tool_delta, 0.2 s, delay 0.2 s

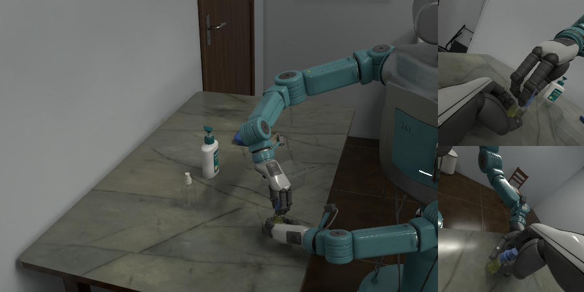R 133 784 1126, 0 100 0, 43 0 -90, 13, tips 14 32 124, 23 63 125, 4 58 124. L 133 829 1123, -12 31 94, 99 -1 12, 23, tips 15 -27 124, 20 -65 125, 5 -66 125. Camera 866, -2 46 89, 100 4 0

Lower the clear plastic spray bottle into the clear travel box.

R501501500500500500487t505532485i497475490m501492496 L500500500500500500485t505465485i500522492m500511495
